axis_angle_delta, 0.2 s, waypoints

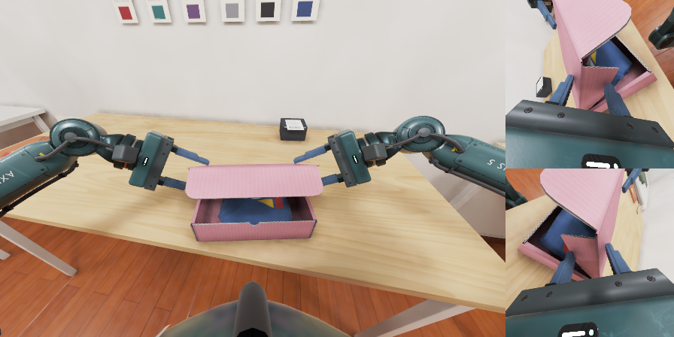R 429 -125 932, 17 82 -54, 44 43 79, 57. L 419 128 933, 18 -82 -55, -47 42 -78, 58. Base. Head 0 38. Camera 115 0 1188, 79 0 -62, 0 -100 0

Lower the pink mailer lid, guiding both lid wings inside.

right position: -0.8 0.1 -1.7; rotation: 0.00 -1.00 0.01 6.1; gripper: 5.6
left position: -0.8 0.0 -1.7; rotation: 0.05 -1.00 0.00 6.4; gripper: 5.7
head: 0.0 0.2
